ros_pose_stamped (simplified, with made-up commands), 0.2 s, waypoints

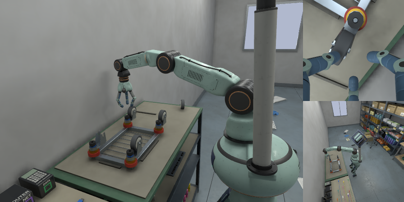R 647 -200 152, -4 0 -100, 100 -6 -4, 51, tips 0 -33 146, 29 17 146, -29 17 146. Base. Camera 15 852 607, 38 -86 -34, -92 -39 -4
pose: {position: {x: 0.6466, y: -0.2003, z: 0.1524}, orientation: {x: -0.729, y: -0.684, z: 0.014, w: 0.014}}
gripper: {position: 0.0507}
thumb: {thumb_x: 0.0000, thumb_y: -0.0333, thumb_z: 0.1462}
index: {index_x: 0.0286, index_y: 0.0171, index_z: 0.1463}
middle: {middle_x: -0.0288, middle_y: 0.0169, middle_z: 0.1464}
base: {forward: 0.0000, left: 0.0000, turn_left: 0.000}

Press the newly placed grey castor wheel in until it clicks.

pose: {position: {x: 0.6476, y: -0.2007, z: 0.1379}, orientation: {x: -0.729, y: -0.684, z: 0.013, w: 0.013}}
gripper: {position: 0.0518}
thumb: {thumb_x: 0.0000, thumb_y: -0.0343, thumb_z: 0.1470}
index: {index_x: 0.0288, index_y: 0.0175, index_z: 0.1459}
middle: {middle_x: -0.0289, middle_y: 0.0176, middle_z: 0.1459}
base: {forward: 0.0000, left: 0.0002, turn_left: 0.000}
